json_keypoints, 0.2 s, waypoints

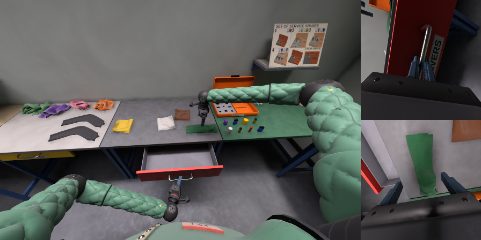R 795 -226 932, 0 0 -100, 100 -2 0, 100. L 455 -37 698, 89 -36 -29, -31 0 -95, 12. Base. Head -5 44. Camera 146 -10 1580, 71 -6 -70, -9 -100 0
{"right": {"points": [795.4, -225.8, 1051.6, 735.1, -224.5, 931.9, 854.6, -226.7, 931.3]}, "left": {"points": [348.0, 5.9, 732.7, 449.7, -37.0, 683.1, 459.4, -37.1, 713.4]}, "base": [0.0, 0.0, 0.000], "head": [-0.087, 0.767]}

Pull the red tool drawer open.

{"right": {"points": [795.4, -225.9, 1051.7, 735.1, -224.7, 931.9, 854.6, -226.8, 931.4]}, "left": {"points": [332.5, 7.7, 732.0, 435.9, -35.3, 687.7, 442.1, -35.4, 706.7]}, "head": [-0.090, 0.769]}
